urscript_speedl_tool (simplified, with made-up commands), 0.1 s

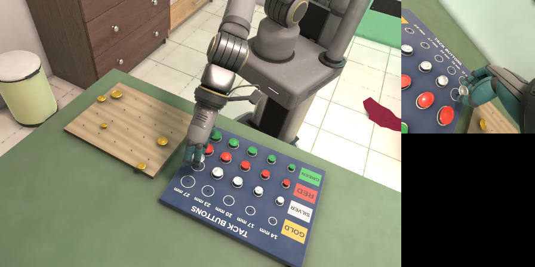R 32 506 375, -2 100 -3, -47 -4 -88, 21, tips 12 20 105, 21 54 106, 5 54 106. Base. Camera 553, 6 75 65, 100 -7 0

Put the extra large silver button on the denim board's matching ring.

speedl(in_tool([-0.002, -0.002, 0.005, 0.00, 0.00, -0.03]), a=5)
rq_move(234)
set_thumb([0.000, 0.000, 0.000])
set_index([0.000, 0.000, 0.000])
set_middle([0.000, 0.000, 0.000])
set_base([0.000, 0.000, 0.00])
